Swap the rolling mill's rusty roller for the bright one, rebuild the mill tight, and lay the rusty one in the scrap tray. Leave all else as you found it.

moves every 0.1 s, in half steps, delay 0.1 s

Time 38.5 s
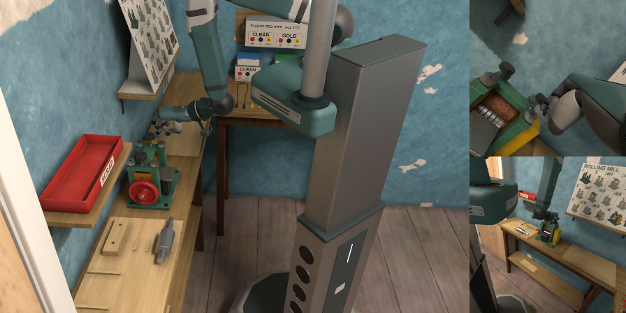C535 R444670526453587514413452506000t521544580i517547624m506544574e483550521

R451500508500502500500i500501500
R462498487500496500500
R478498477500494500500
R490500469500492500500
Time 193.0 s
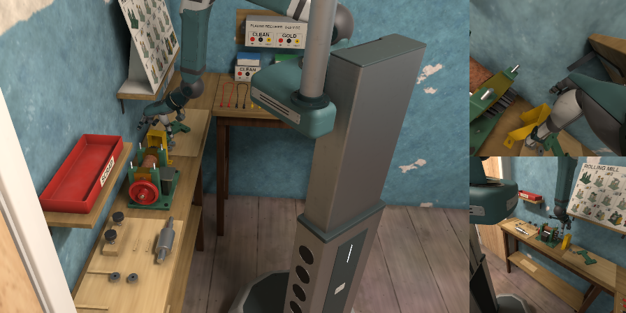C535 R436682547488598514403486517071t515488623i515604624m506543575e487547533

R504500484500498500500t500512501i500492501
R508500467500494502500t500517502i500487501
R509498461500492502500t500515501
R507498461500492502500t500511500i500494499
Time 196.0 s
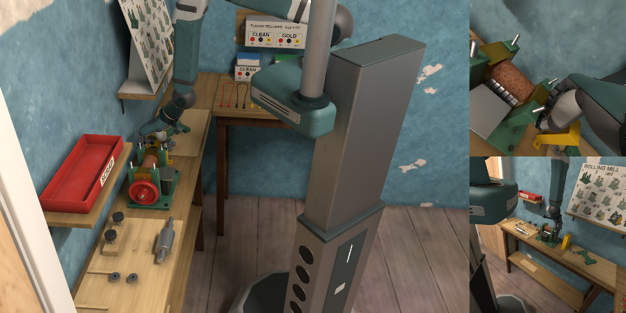C535 R437690530501600509400500506026t515517625i515574626m506543575e483551524

Rt500502499i500496499
Rt501509498i501489497m500500498
Rt501516497i502483496m500500497
Rt501519496i502481495m500500497
Rm500500497
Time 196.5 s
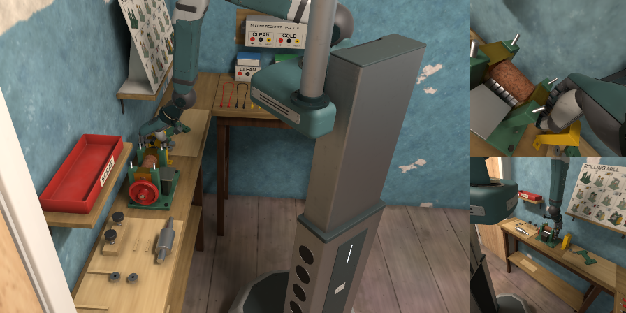C535 R437690530501600509400500506024t515519624i515571625m506543573e483551524

Rt501519496m500500497
Rm500500497
Rm500500497
hold
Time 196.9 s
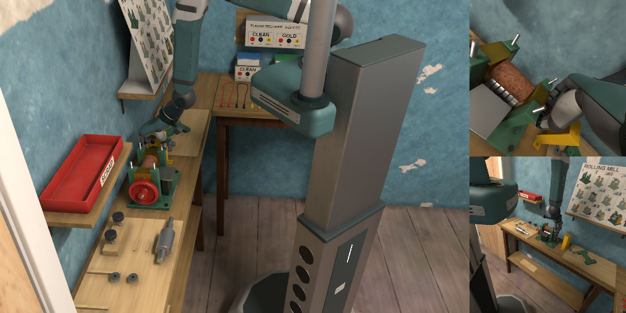C535 R437690530501600509400500506023t515519624i515571625m506543568e483551524

R501500506m500500497
R502500518504500499500
R501500531506500500500m500500497
R503500538506500500500
R513488538506502500500
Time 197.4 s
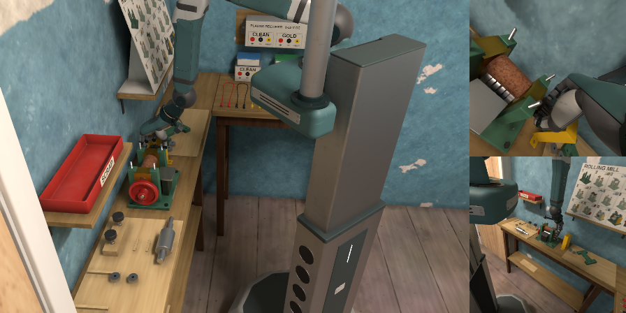C535 R437690534501599511400500506023t515519624i515571625m506543565e483551526

R533470535505504503500m500501498
R552462535504508507500
R564464542504512509500
R560482549504514507500
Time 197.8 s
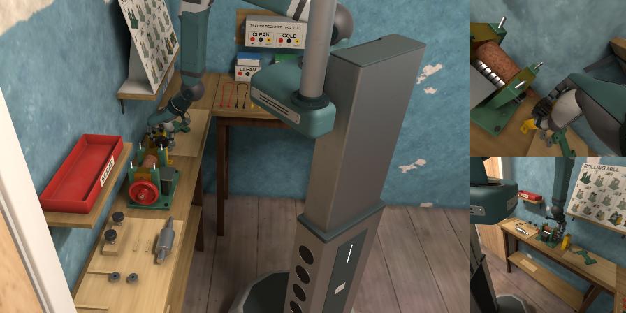C535 R444685542498599515400497509024t515519624i515571625m506544563e486546531

R541506550501514506500
R528528553500514502500
R526546562500516500500
R524562564499516496500
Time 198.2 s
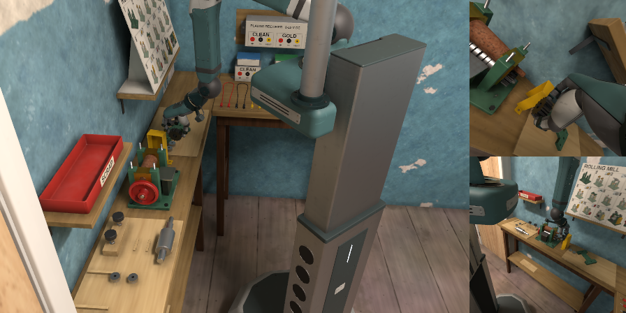C535 R454686552496598517402492520024t515519624i515571625m506544563e489547540

R520574563496514493500
R513574552496512491500
R507566535496508493500
R505550519499504494500
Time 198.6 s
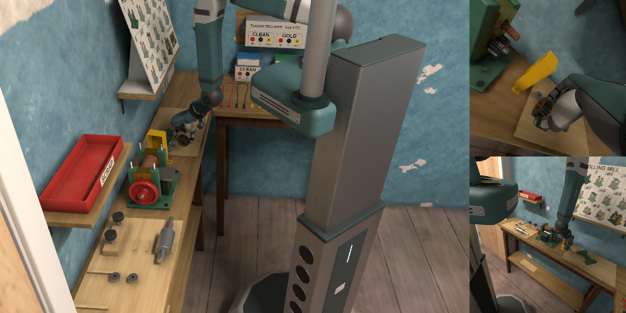C535 R458701565502599515405498531024t515519624i515571625m506544563e489561549

R504532507500502498500
R502516501
hold
R500500500
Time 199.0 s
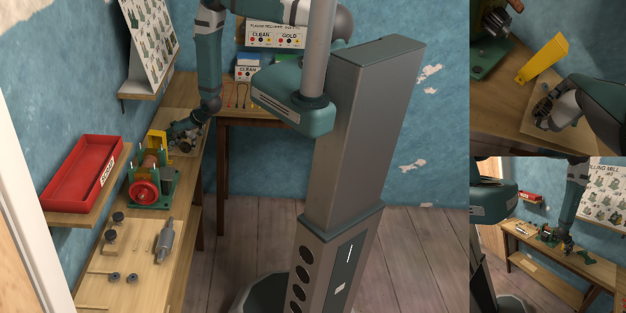C535 R459710567505599514405500533024t515519624i515571625m506544563e489569551

R500500500
hold
Rt500509498i502491498
Rt500499500i500499500
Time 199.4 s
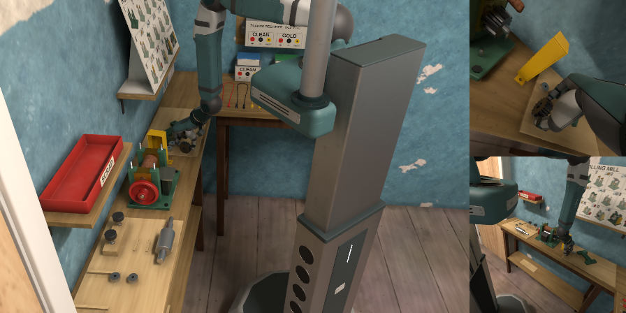C535 R459710567505599514405500533024t515519624i515571625m506544563e489569552

R500502500t500498500i500502500
Rt500496500i499504500
Rt500491500i500512500m500499503
Rt500490500i500512500m500499506
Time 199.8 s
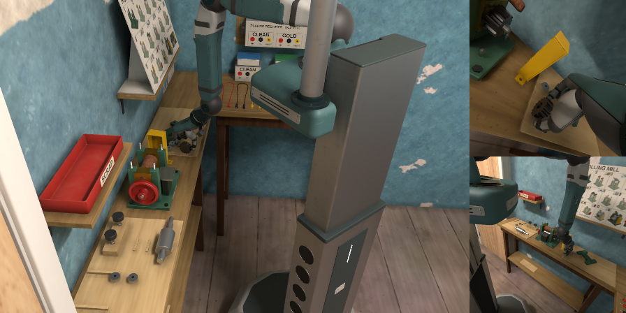C535 R459710567505599514405500533028t515516624i515573625m506544563e489569552

Rt501495500i501508500
Rm500500506
Rm500500506
Rt500501500
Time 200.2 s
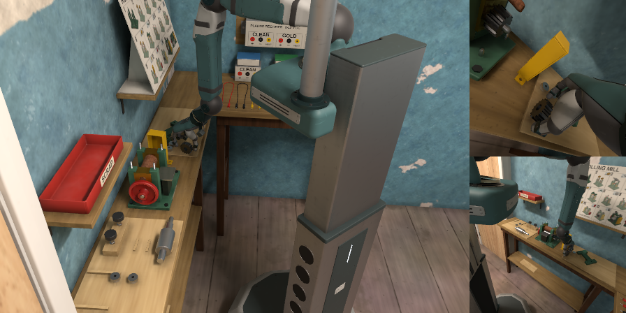C535 R459710567505599514405500532040t515508624i515584625m506543569e489569552

Rm500500503
hold
hold
R500474500
R501448498
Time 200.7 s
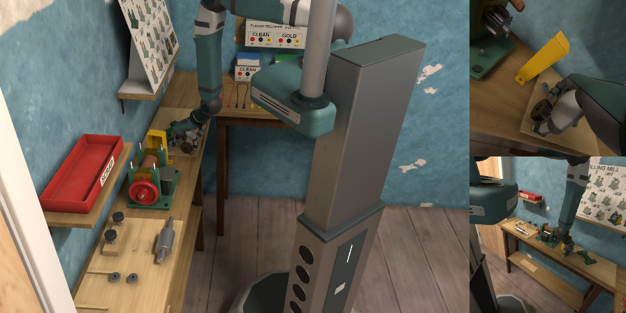C535 R459710567505599514405500532039t515509624i515584625m506543574e489569552

R511430487499500502500
R520418474497502505500
R526410465496504507500
R533408457496504507500
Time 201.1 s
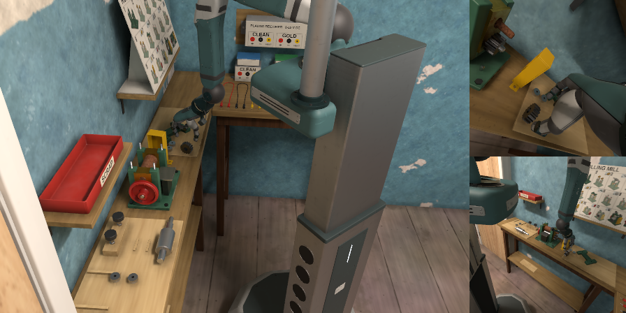C535 R461695564503599513406498533039t515509624i515584625m506543574e491555549

R534408453496504507500
R532412455496504507500
R529422460496502507500
R523438468495502505500
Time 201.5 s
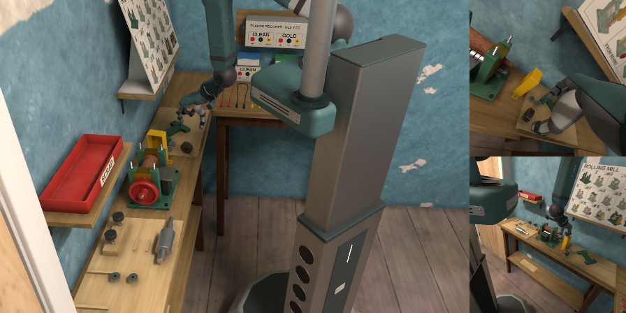C535 R467675555497599510407493536039t515509624i515584625m506543574e496536543

R515458478
R509474485498500500500
R504488493
hold
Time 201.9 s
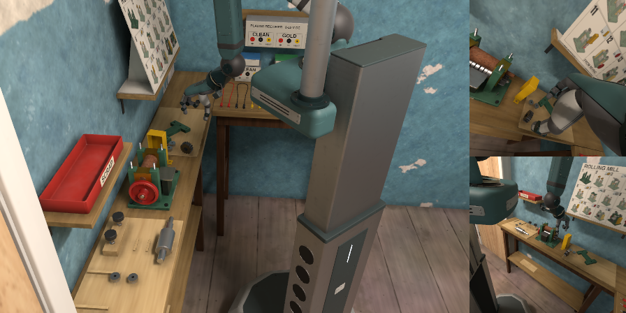C535 R471665549494600508407492537039t515509624i515584625m506543574e501526539

hold
hold
B500500494
B500500484
B501500472
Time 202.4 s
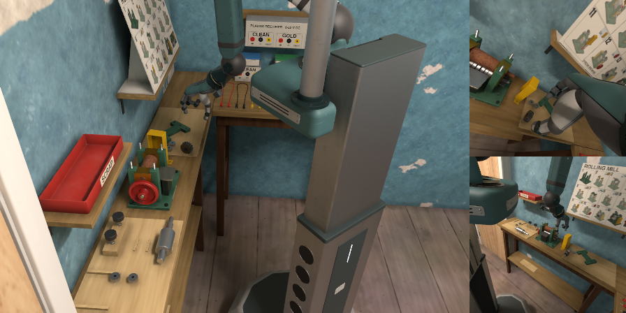C535 R472664549494600508408492537039t515509624i515584625m506543574e501526539

R500500502 B501500462
B501500452
B501500443
B501500436
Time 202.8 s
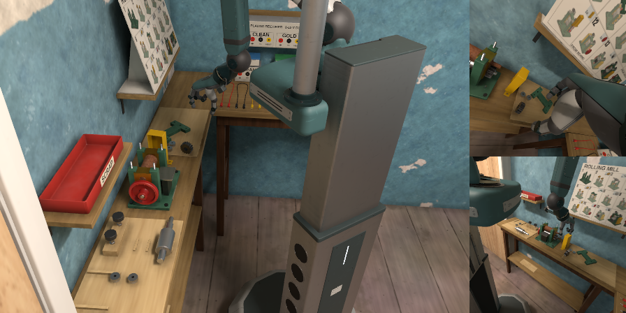C535 R478664560495600508412492547039t515509624i515584625m506543574e506526547

R500500502 B501500430
B501500426
R502500501 B502500424
B502500423
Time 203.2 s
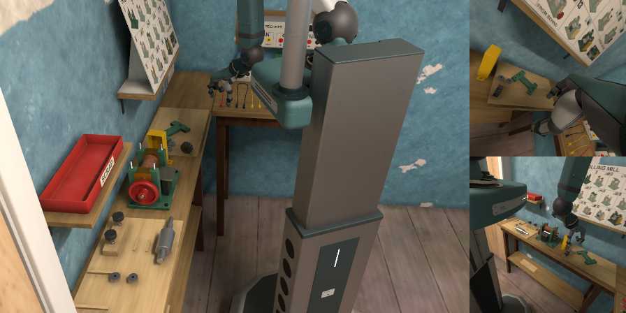C535 R493664579497600509424492565039t515509624i515584625m506543574e518526560

B501500423
B501500427
B501500430
B501500436
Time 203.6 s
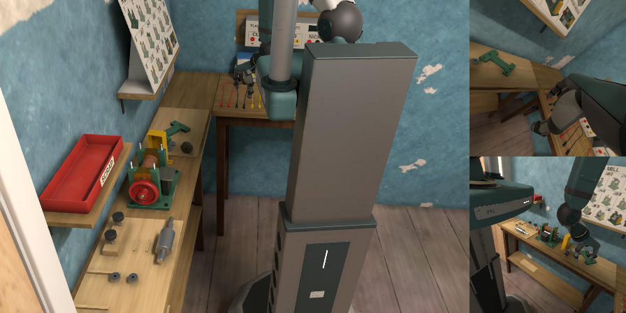C535 R514664596499600509441492581039t515509624i515584625m506543574e534526571

B501500443
B501500452
B501500461
R498500499 B501500472
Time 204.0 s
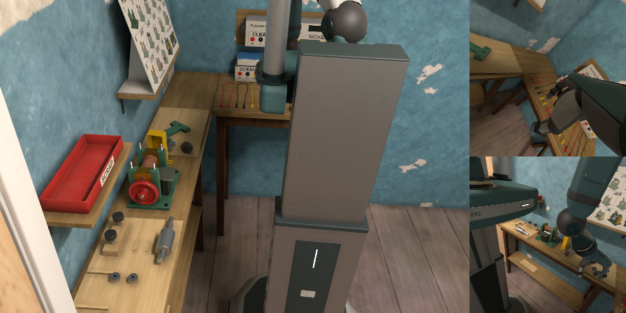C535 R533664605501600509457492590039t515509624i515584625m506543574e547526577

B501500483
B499500494
B495500500
R500498498 B487500502
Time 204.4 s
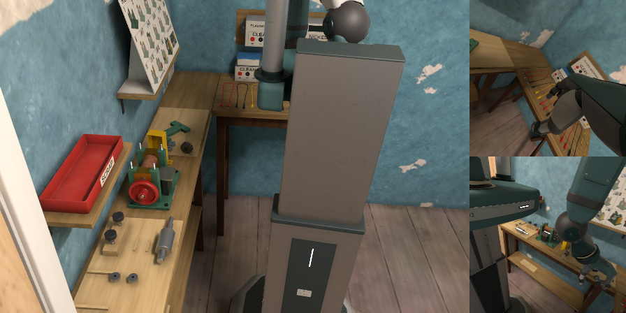C535 R539665607501600509462492592039t515509624i515584625m506543574e552526579

B478500502
B470500503
B462500503
B455500504
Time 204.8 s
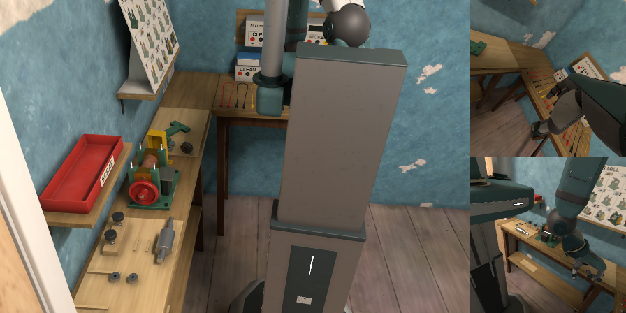C535 R537664599501600509462492592039t515509624i515584625m506543574e550526570

B448500504
B443500505
B439500505
B436500505
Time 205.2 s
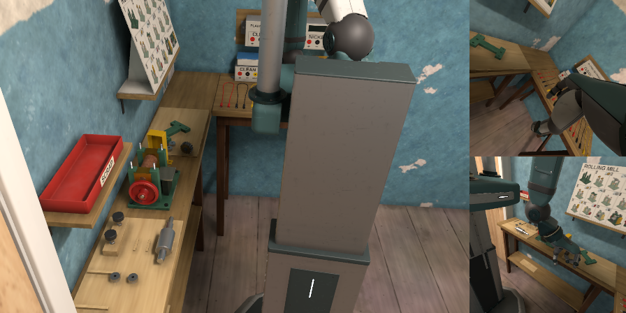C535 R532664576501600509461492592039t515509624i515584625m506543574e546526547

B433499505
B431499506
B431500504
B432500503
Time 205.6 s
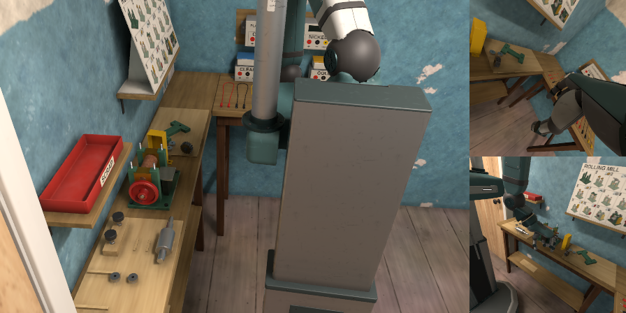C535 R526664546501600509459492591039t515509624i515584625m506543574e540526518

B435500505
B438500505
B442500504
B447500504
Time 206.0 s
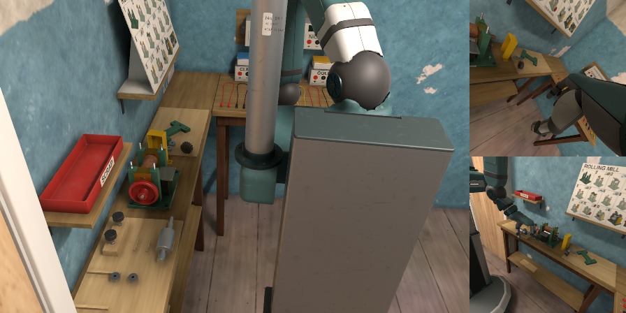C535 R521664517501600510458492590039t515509624i515584625m506543574e536526489

B453500504
B461500503
B468500503
B476500502
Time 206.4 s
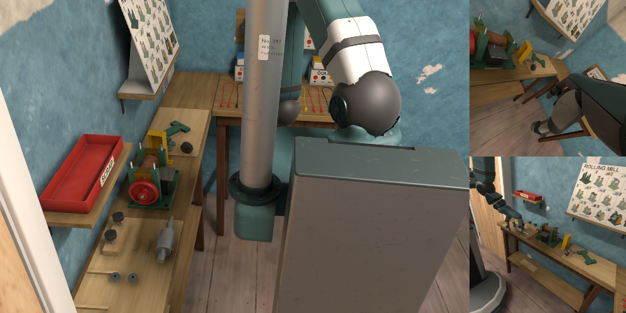C535 R518664495501600510457492590039t515509624i515584625m506543574e532526467

B484500501
B493500500
hold
hold
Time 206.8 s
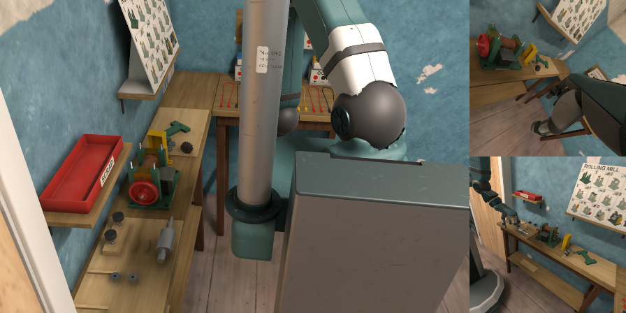C535 R516664487501600510457492590039t515509624i515584625m506543574e531526460

R476504504500502506500t500505500i500495500 B500500500
R450508504499504515500
R425514506497506521500i500495500
R408516510497508528500t500504500i500496500
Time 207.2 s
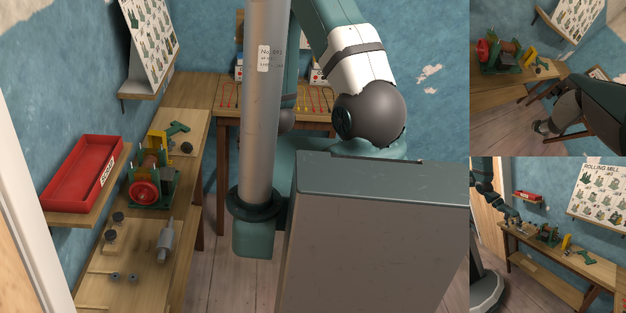C535 R511665488496599509458490590034t515512624i515581625m506543574e528528460

R402518510496510532500
R399518509494510532500t500502500i500497500
R397518509492510533500t500507499i500492499m500500498
R395518509490512533500t500502500i500497500m500501500
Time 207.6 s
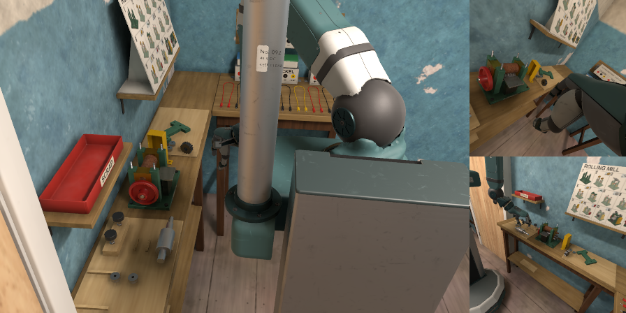C535 R489669491475596507468485593029t515516624i515577625m506543574e517535459

R396520511490512533500t501509499i501492499m500500498
R398520511489510532500t500498501i500504501m500500502
R399520509487512532500
R402518510485512532500
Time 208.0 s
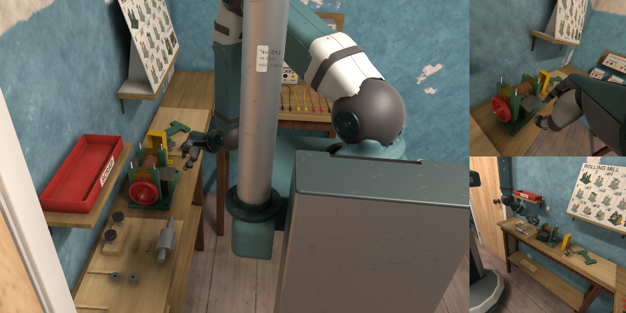C535 R466673493452588502480486597020t516522624i516571625m506543573e506545457

R402518510485512532500
R406518511485510531500
R420516510488508526500
R438514507489508521500
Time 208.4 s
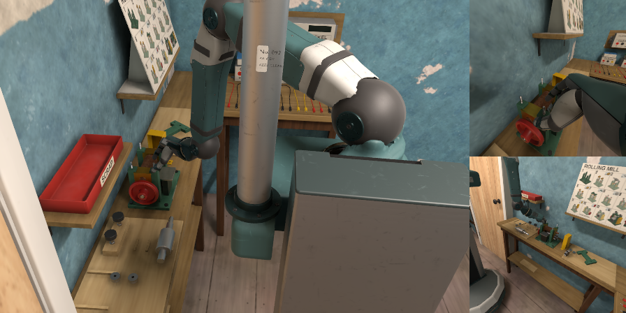C535 R443677496433574498491494599027t515518625i515576626m506543575e498556454

R458508504491506515500
R476504504496502509500
R490502502
R498500500
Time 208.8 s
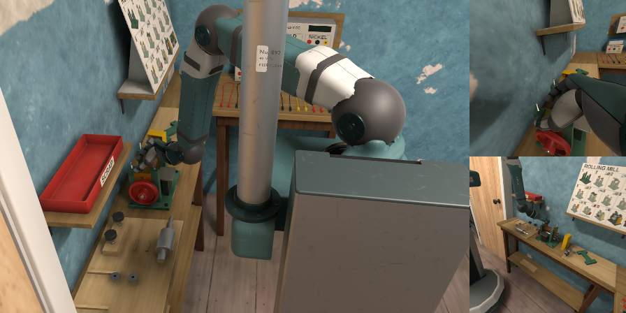C535 R432679497424565496495500600027t515518625i515576626m506543575e495563453

R500500500500500500500
hold
R502500500
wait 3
R502512501
R502524501
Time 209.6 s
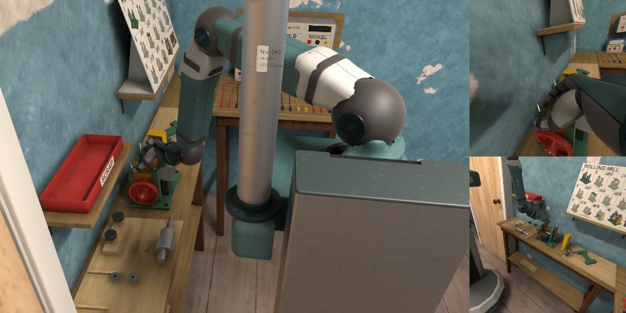C535 R432679497424565496495500600027t515518625i515576626m506543575e495563453

R502526501
R500522502
R502518501
R502512500
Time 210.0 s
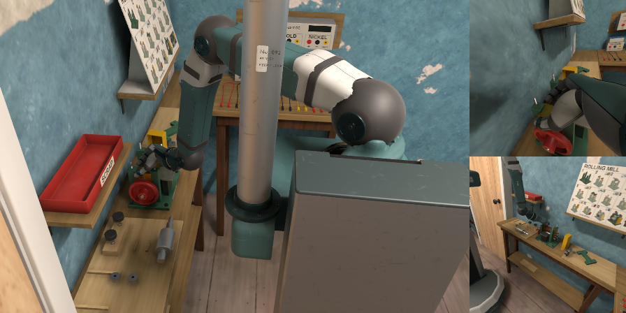C535 R432684497424565496495500600027t515518625i515576626m506543575e494568453

R502508500m500500499
hold
hold
hold
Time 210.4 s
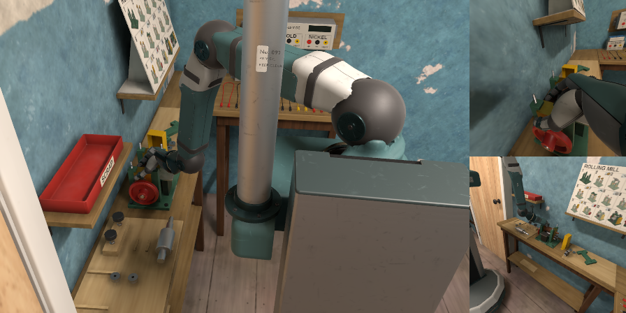C535 R432686497424565497495500600027t515518625i515576626m506543574e494570454

Rt500506500i500494500
hold
Ri500493500
Rt500505500i500493500
Rt500505500i500493500
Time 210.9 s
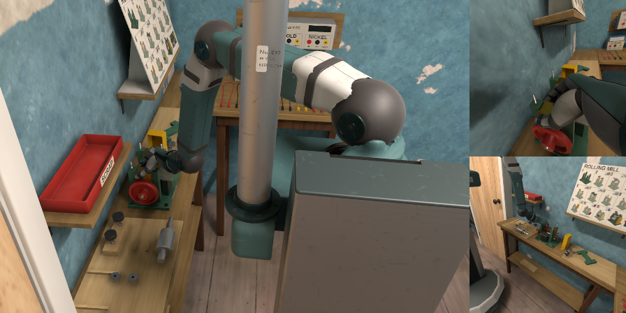C535 R432686497424565497495500600019t515523625i516570626m506543574e494570454

Rt500505500i500495500
Rt501508498i501490497
Rt502525492i504474490m500500497
Rt504539483i507461480
Rt505543479i508458477m500500497
